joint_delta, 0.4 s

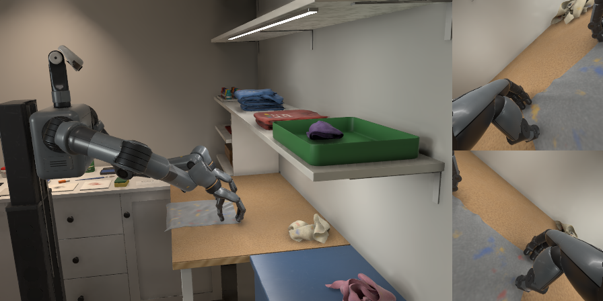R joints 67 50 -92 93 35 -51 87, 653 -124 851, 0 0 -100, 100 -4 0, 44, tips 17 16 124, 26 77 124, 6 77 124, -15 78 121. L joints 28 12 -23 82 8 -68 24, 667 124 850, -1 1 -100, -99 12 1, 44, tips 17 -17 123, 26 -77 125, 6 -77 125, -15 -77 121. Torso joints 683. Base. Camera 427 -1634 1463, 14 97 -22, 99 -15 -4

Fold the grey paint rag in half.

R498496500494499503500499t500500500i500500500m500500500r500500500 L499499498491499509500499t500500500i500500500m500499500r500500500 B500500500
